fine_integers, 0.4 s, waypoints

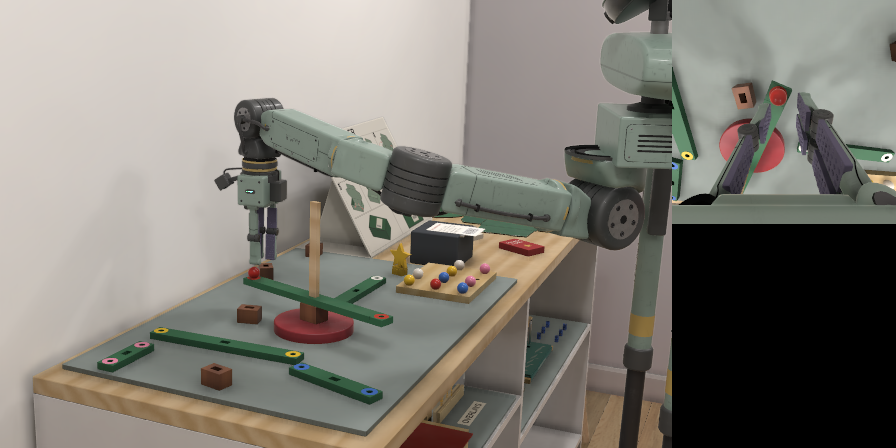R 818 -57 119, 0 0 -100, -24 -97 0, 29. Base. Camera 542 1618 585, 8 -97 -24, -100 -9 2
81772,-5722,11943,31159,-3873,-2,2930,0,0,0

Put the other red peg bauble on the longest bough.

67279,-11452,11683,31252,3101,-104,3331,-13,23,0
